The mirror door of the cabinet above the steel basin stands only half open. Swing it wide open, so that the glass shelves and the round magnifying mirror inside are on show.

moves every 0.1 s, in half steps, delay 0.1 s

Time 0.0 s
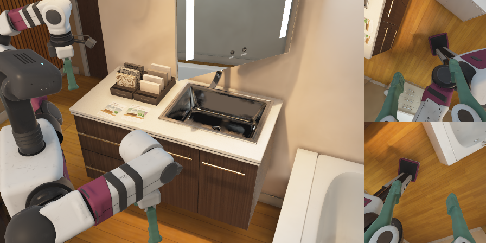C538 R477680386500600500538500407100e441626338 L408656505500600500537500407100e353623516

hold
L503500506501500499500
L507502515501498496500
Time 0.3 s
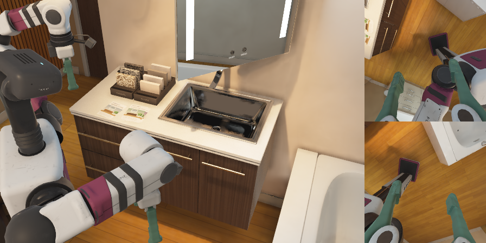C538 R477680386500600500538500407100e441626338 L408656505501600501537500407100e353623516

L516504532504496493500
L526506553506494489500
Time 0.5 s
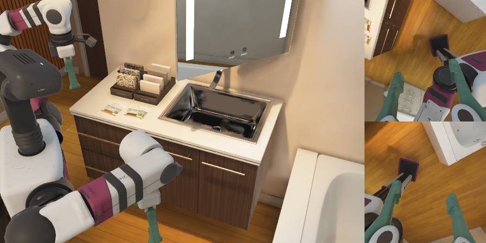C538 R477680385500600500537500407100e441626338 L411657510504600502539501408100e354624518

L536508575507492484500
L543512593511488480500
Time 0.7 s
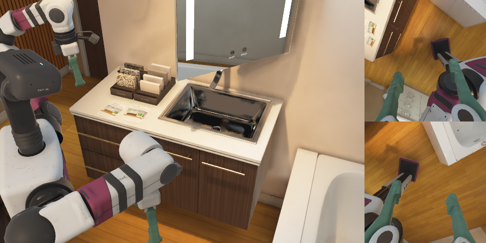C538 R477680385500600500537500407100e441626338 L414657516509600504541500409100e355627523

L549514604511486477500
L552514607512486476500
